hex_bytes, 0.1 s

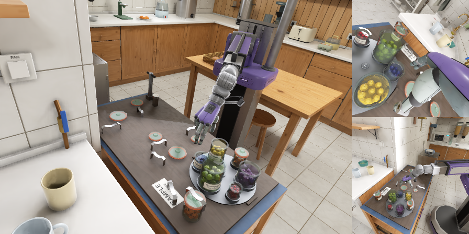R 182 531 711, 1 100 1, -61 1 -79, 93, tips 15 -9 122, 24 103 119, 7 104 123, -9 31 78, -18 32 70. Base. Camera 674, 6 54 84, 99 -11 0

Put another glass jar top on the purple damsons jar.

6F488985D7FC81E7B3000800800800800800800800800800800800800800800800800800800
